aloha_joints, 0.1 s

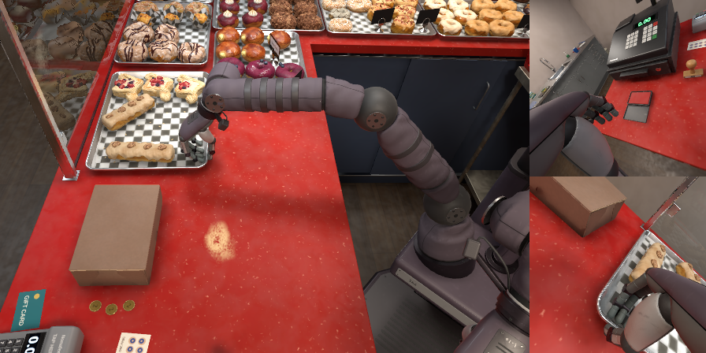R joints 42 23 -13 59 0 58 -16, 394 -770 20, -16 13 -98, 75 -63 -21, 8, tips 16 30 140, 21 53 141, 4 53 141, -12 49 135, -27 50 121. L joints -86 44 -74 73 11 63 20, 564 -32 219, 0 0 -100, -100 0 0, 114, tips 15 24 137, 21 -109 141, 4 -109 140, -13 -110 136, -28 -111 118. Torso joints 354. Camera 898 -130 848, -51 -42 -75, -68 73 5
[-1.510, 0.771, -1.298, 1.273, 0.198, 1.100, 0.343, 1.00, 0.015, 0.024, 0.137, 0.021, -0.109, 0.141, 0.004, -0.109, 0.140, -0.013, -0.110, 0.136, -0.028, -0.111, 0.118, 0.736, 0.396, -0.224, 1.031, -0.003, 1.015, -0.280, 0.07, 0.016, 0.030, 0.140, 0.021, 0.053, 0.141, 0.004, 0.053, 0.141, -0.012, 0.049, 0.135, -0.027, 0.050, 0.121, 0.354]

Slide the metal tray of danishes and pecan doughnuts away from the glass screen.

[-1.510, 0.771, -1.299, 1.274, 0.198, 1.098, 0.343, 1.00, 0.015, 0.024, 0.137, 0.021, -0.109, 0.141, 0.004, -0.109, 0.140, -0.013, -0.110, 0.136, -0.028, -0.111, 0.118, 0.768, 0.296, -0.178, 1.160, 0.051, 1.014, -0.501, 0.00, 0.017, 0.045, 0.135, 0.020, 0.043, 0.137, 0.004, 0.049, 0.139, -0.012, 0.049, 0.136, -0.027, 0.050, 0.121, 0.355]
